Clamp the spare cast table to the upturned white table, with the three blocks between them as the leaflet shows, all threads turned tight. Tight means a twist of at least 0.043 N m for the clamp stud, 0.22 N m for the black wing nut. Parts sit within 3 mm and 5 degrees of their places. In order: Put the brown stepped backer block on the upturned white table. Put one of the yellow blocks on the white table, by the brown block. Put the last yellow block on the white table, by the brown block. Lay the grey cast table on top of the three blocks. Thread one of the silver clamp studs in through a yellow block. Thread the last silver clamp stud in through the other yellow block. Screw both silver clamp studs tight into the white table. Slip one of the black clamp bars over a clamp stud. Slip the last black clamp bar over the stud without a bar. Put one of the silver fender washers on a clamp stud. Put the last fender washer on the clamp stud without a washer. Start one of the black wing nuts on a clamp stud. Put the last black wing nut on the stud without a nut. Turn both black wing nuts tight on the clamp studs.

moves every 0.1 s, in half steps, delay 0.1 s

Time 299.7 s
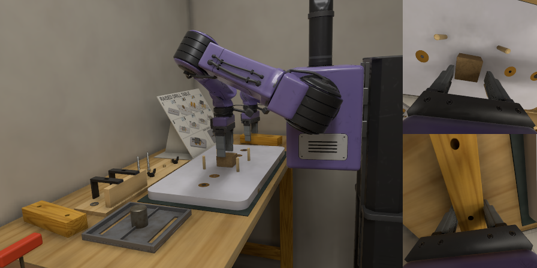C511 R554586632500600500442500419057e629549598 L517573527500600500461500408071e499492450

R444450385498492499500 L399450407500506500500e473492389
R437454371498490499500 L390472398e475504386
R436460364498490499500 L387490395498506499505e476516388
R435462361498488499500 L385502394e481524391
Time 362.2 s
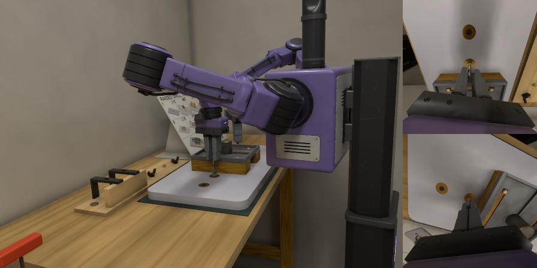C511 R531571558500600500505500400006e599488599 L506572500500600500413500549016e474498425

R496500500498656499500e493444457 L498500499500346500500e525446507
R496500500500656500500 L497500501500344500500
R495500502500656500500e490442449 L497500501500344500500e533444510
R495500502500656500500 L497500501500352500500
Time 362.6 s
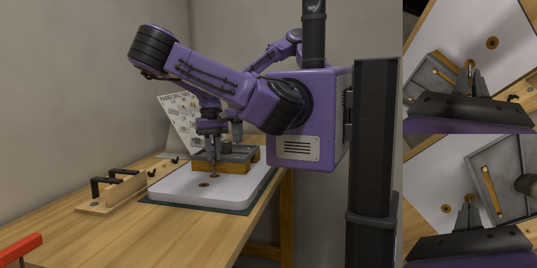C511 R531571557500600499432499427006e598479592 L506572500500600500404500471016e478489426

R497500503500656500500e489440436 L498500499500390500500
R497500503500656500500 L498500499500434500500
R497500503500654500500e484442423
R497500503500648500500
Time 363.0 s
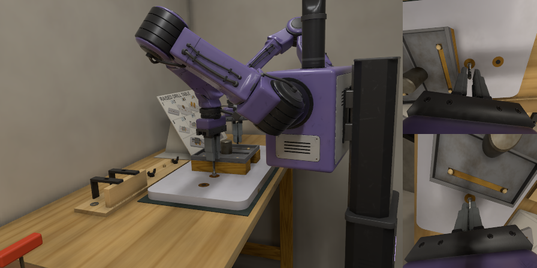C511 R531572557500600499400500499006e596470583 L506572500500600500441500419016e482482428

R497500503502610501500 L499500502
R498500504503566499500
R498500504503530499500e495492482
hold
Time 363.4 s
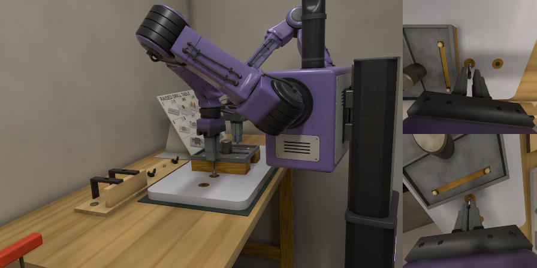C511 R531572557499600499419500559006e594463573 L506572500500600500445500417016e483481428

hold
hold
hold
R498500504500498500510 L500500500500500500484
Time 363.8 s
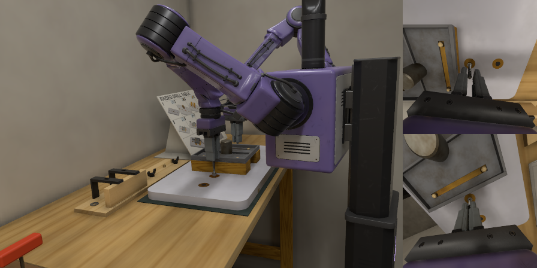C511 R531572557500600499423500563006e594463573 L506571500500600500444500417016e483481428

hold
R499500502
hold
R501500498502492501500 L500500500500508500500
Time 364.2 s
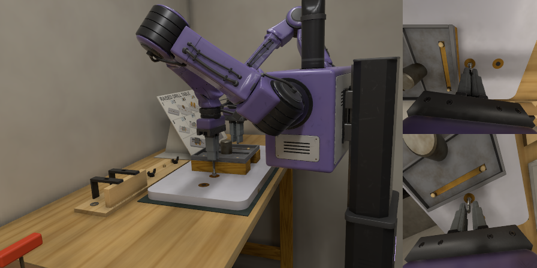C511 R531572558499600499422500563016e594463573 L506571500500600500444500417006e483481428

R501500498502454501500 L500500500500544500500e485522495
R500500500502410501500 L500500500500588500500
R501500498500374500500e513546569 L500500500500626500500e466554489
R500500500500356500500 L498500499500644500500
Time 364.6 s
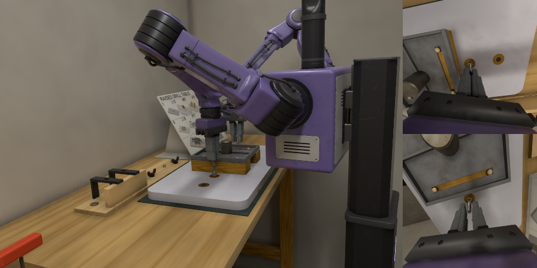C511 R531572558499600500409499542016e595464575 L506571500500600500426500433006e481483427

R500500500500350500500e513562578 L498500499500652500500e466560489
R500500500502348501500 L498500499500654500500
R498500499502346501500e512566567 L498500499500654500500e470560493
R498500499502346501500 L498500499500654500500
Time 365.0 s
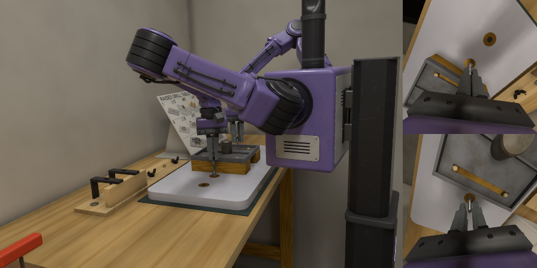C511 R531572558500600499406499466016e597473586 L506572500500600500400500504006e476492426

R498500499500346500500e510566557 L498500499500654500500
R498500499500346500500 L496500498500654500500
R500500500500346500500 L496500498500654500500e482556496
R500500500501346503500 L496500498500656500500
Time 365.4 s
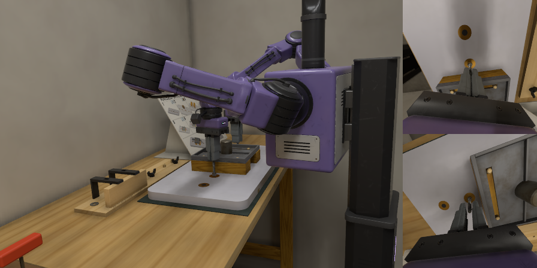C511 R531572558500600499459499409016e598482595 L507572500500600500434500575006e473500425

R498500499501346503500e505554533 L496500500500656500500
R498500499502346501500 L496500500501656498500
R498500499500346500500e501552527 L496500500501654498500e487554499
R498500499500346500500 L496500500500654500500
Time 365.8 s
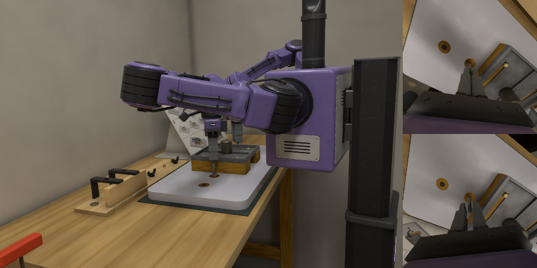C511 R531572558499600499527500404016e599490600 L507572500500600500498500600006e470508425

R498500499500346500500 L496500500500654500500e491556500
R500500500502346501500 L496500500500656500500
R500500500502346501500e501544518 L495500502500656500500
R500500500501346503500 L497500503500656500500
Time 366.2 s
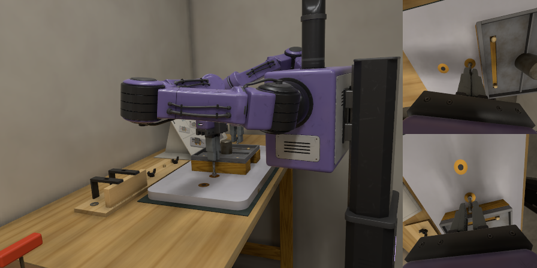C511 R531571558500600500592500462016e599497603 L506572500500600499577500563006e469516425

R500500500499346502500 L497500503500654500500e495556506
R497500501500346500500 L497500503500654500500
R499500502500346500500 L497500503501654498500
R498500499502346501500e498536510 L497502503501656498500e500556504
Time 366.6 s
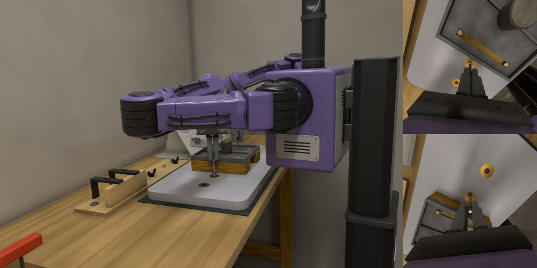C511 R531571558500600499592501540016e599503605 L506572500500600499599500488006e468523426

R500500500499346502500 L497500501501656498500
R500500500501344503500 L499500502503648499500
R499500502499344502500 L499500502503610499500e505542504
R498500499502344501500e497534507 L499500502501566498500
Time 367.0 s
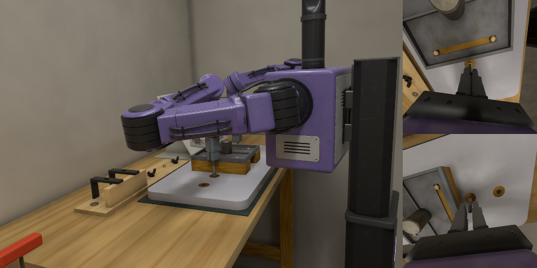C511 R531571558499600499545501590016e599508607 L506572500500600499568500427006e469531427

R498500499502346501500 L499500502500530500500
R500502500502354501500
R500500500500390500500
hold
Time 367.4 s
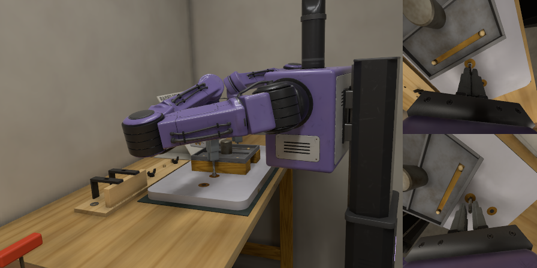C511 R531571558499600500467500594016e598513608 L506572500500600500544500410006e469534427

hold
hold
hold
hold
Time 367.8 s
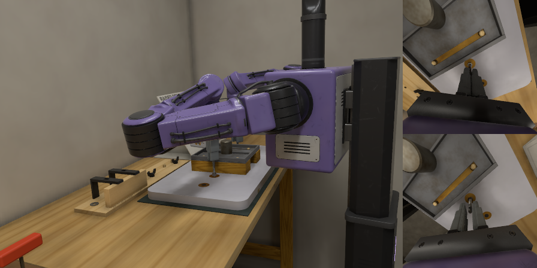C511 R531571558500600500441500581016e598514608 L506572500500600500544500410006e469534427

R499500502500500500484 L499500502500498500510
hold
hold
hold
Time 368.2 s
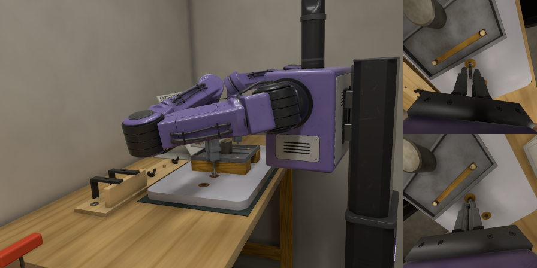C511 R531571558500600500441500581006e598514608 L506572500500600500544500410016e469534427

R500500500500508500500 L501500498500492500500
R500502500500544500500 L500500500500456500500
R500502500500588500500e501488498 L500500500500412500500e497470492
R500502500500624500500 L500500500500374500500
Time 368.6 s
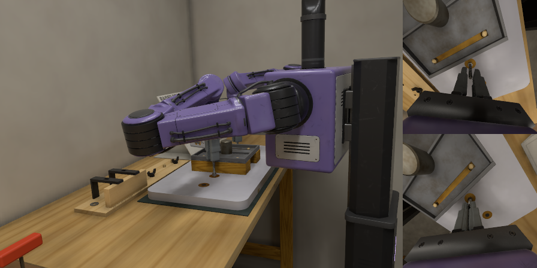C511 R531571558500600500449500586006e598514608 L506572500500600500552500415016e469534427

R500502500498642499500 L500500500500356500500e498452495
R500502500498650499500 L500500500500348500500
R500502500498652499500 L500500500502346501500e501452494
R501502498498654499500e501466492 L500498500502346501500
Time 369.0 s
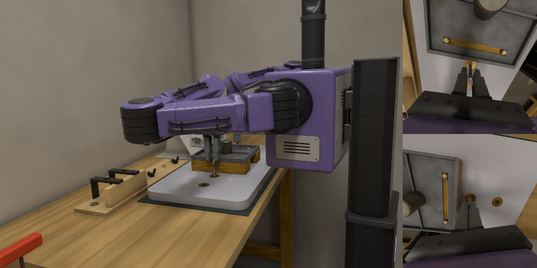C511 R531571558499600500518501598006e599510607 L506572500500600499596500471016e468527426

R501502498499654497500 L500498500500346500500
R501502498499654497500e499470493 L500500500500346500500
R499502497498654499500 L498500499500344500500e505450498
R499502497498654499500 L498500499500344500500
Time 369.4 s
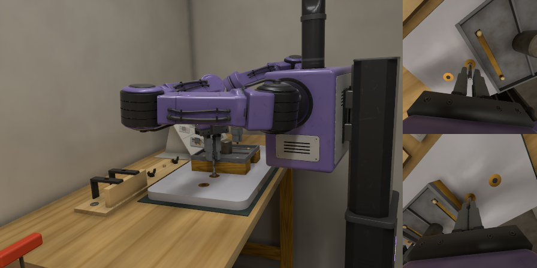C511 R531571558499600500583500556006e599505606 L506572500500600500587500549016e469519425

R499502497498654499500 L500498500500344500500
R499502497498654499500e499464487 L498498499500344500500e509450500
R499502497498654499500 L498498499500346500500
R497502497498654499500e500464485 L498500499500346500500e511454500
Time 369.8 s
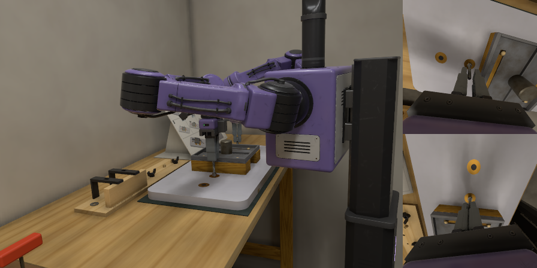C511 R531571558499600500598500479006e599500604 L506572500500600500525500597016e470511425

R497500497498654499500 L498500499500346500500
R497500497498656499500e498458479 L498500499500344500500e514450502
R496500498498656499500 L498500499500344500500
R496500498500654500500e495454476 L498500499500344500500e518450504
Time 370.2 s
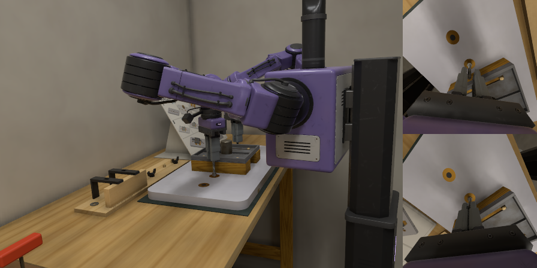C511 R531571558499600499553500415006e599494602 L506572500500600500448500585016e472504425

R496500498500654500500 L498500499500346500500
R496500498498654499500e494450469 L498500499500346500500e522448505
R496502500498654499500 L498498499500346500500
R498502499498656499500e494446460 L500498500500344500500e527446508
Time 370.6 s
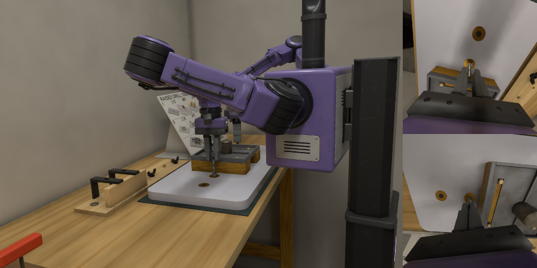C511 R531571558499600500477500403006e598486598 L506572500500600500402500521016e474496425

R498502499498654499500 L500498500500344500500
R500500500498656499500e493442451 L500500500500344500500e533444510
R498500499498654499500 L498500499500352500500
R498500499500654500500e488440438 L498500499500390500500
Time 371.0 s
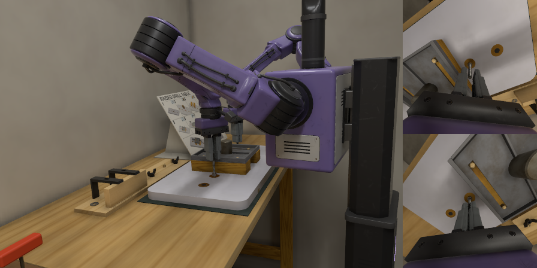C511 R531572558500600499414499449006e597478591 L506572500500600500417500444016e479487427

R498500499500654500500 L498500499500434500500
R498500499500654500500e485442425
R498500499500648500500 L498500499
R497500501500610500500e489462442
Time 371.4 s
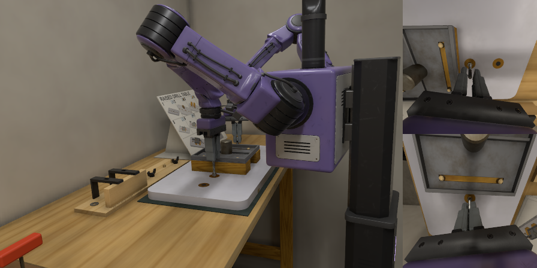C511 R531572558500600499403500526006e596468581 L506572500500600500444500417016e482481428

R497500501500568500500
hold
hold
hold
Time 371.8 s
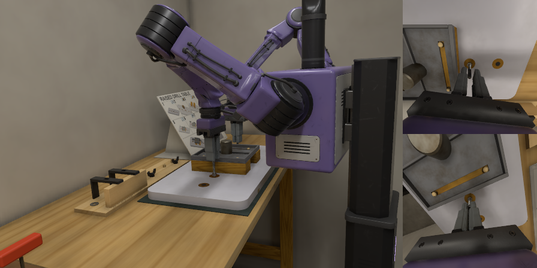C511 R531572557500600499420500561006e594464574 L506572500500600500444500417016e483481428

hold
R497500501500498500512 L500500500500500500484
hold
hold
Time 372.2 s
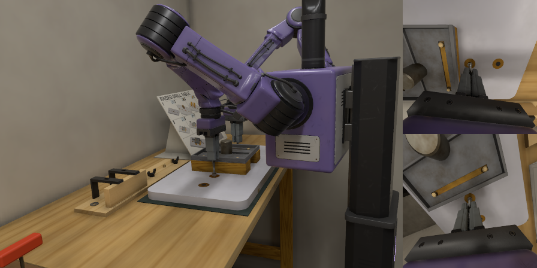C511 R531572558500600499421500561018e594464574 L506571500500600500444500417006e483481428

hold
R500498500 L498500499500508500500
R500490500 L498500499500544500500e485522495
R502480501 L498500499500588500500
R502462505500498500500 L498500499500624500500e466554489
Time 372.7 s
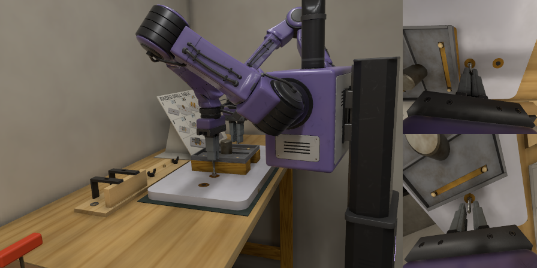C511 R531572558500600499421500561018e594464574 L506571500500600500441500420006e482482428

R503446517500494500500 L498500499500644500500
R507436549500484500500e564508524 L498500499500652500500e465562491
R513434583500474500500e576522541 L498500499500654500500
R519448614500464500500e579538557 L498500499500654500500
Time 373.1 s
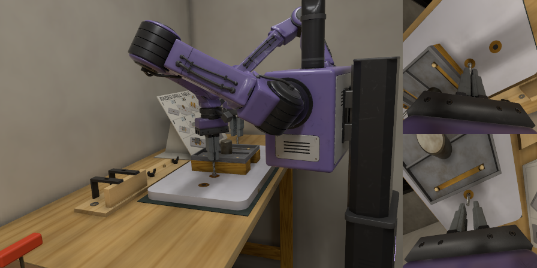C511 R531565560499600499419500559018e600463575 L506572500500600500403500474006e477490426

R524464633500458500500e575550562 L498500499500654500500
R526480643503454499500e565558564 L498500499500654500500
R527492646503454499500e558562561 L498500499500656500500
R526500647503452499500e549566557 L496500498500656500500
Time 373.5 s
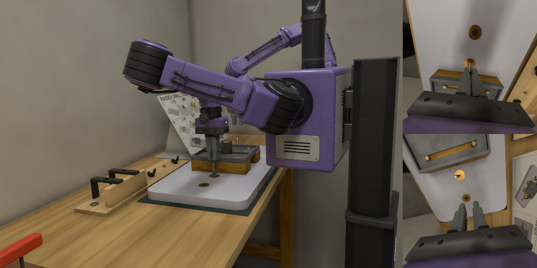C511 R534558578499600499409499542018e612470583 L506572500500600500414500551006e473498425

R526504647503452499500e543566552 L496500498500656500500
R526506647503454499500e533564548 L496500500500654500500
R526506639503456499500e526558540 L496500500500654500500
R521506615503464499500e517548532 L496500500500654500500
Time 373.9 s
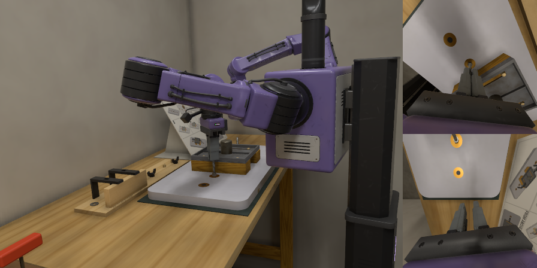C511 R538557600499600499402499518018e619480592 L507572500500600499478500598006e471506425

R516506586501472498500 L496500500501656498500
R509504554 L496500500501656498500
L496500500501656498500e494550499
L497500501500654500500
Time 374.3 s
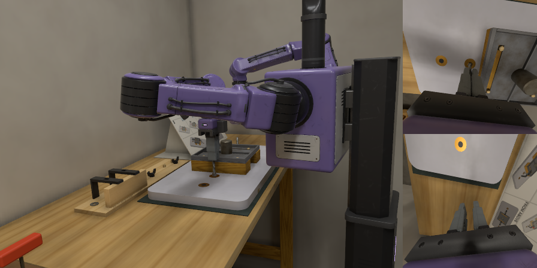C511 R541558615499600499400499502018e621486596 L506572500500600500555500584006e469514425

L497500501500654500500e494558504
L497500501500654500500
L497500501500656500500
L497502501500656500500e499552506
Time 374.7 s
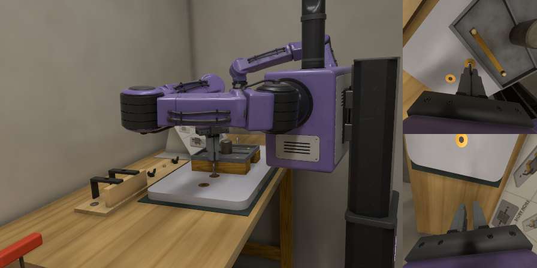C511 R541558616500600499400500501018e621486596 L506572500500600499598500519006e469521426

L497502501501656498500
L497500501501656498500e503558508
L497500501501648498500
L499500502503610499500
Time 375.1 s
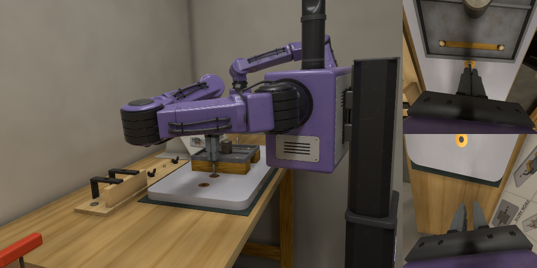C511 R541558616500600499400500501018e621486596 L506572500500600499581500442006e468529426

L499500502503566499500
hold
hold
L499500502500504500500
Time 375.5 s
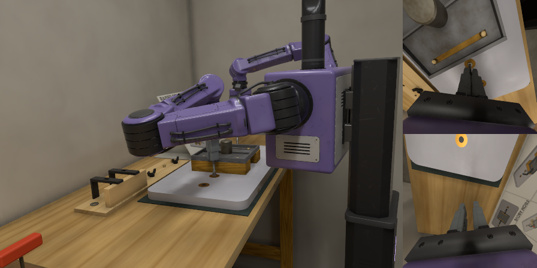C511 R541558616500600499400500501018e621486596 L506572500500600500547500412006e469534427

hold
hold
L499500502500498500510
hold
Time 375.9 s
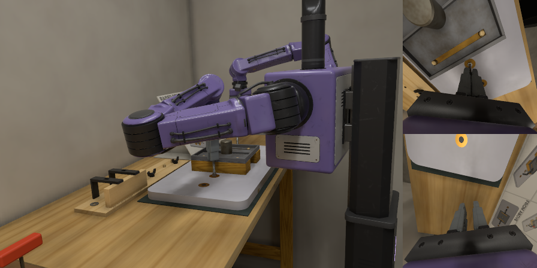C511 R541558616500600499400500501018e621486596 L506572500500600500544500410006e469534427

hold
hold
L501500498500492500500
L501500498500456500500
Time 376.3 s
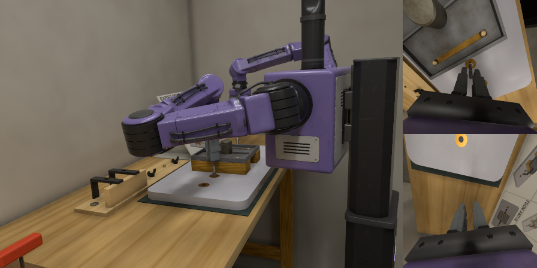C511 R541558616500600499400500501018e621486596 L506572500500600500545500411016e469534427

L500500500500412500500e497472492
L500500500500374500500
L500500500500356500500e498454495
L500500500500348500500
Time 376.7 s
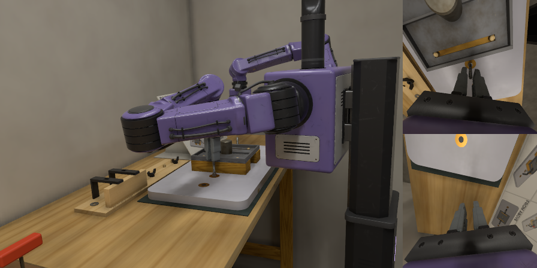C511 R541558616500600499400500501018e621486596 L506572500500600500571500430016e469530427

L500498500500346500500e500454496
L500498500500344500500
L500498500500344500500
L501500498500344500500e504450495
